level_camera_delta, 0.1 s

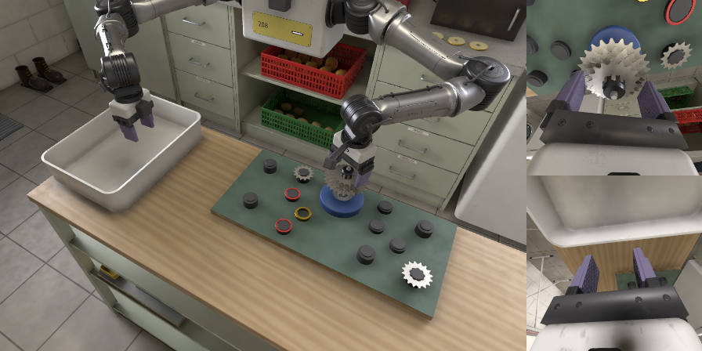R -330 622 769, 0 100 0, 45 0 89, 55. L 219 674 666, 0 100 0, -58 0 81, 84. Base. Camera 813, 0 72 69, 100 0 0

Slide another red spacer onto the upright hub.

R500500500 L477470503500489500500 B500500500
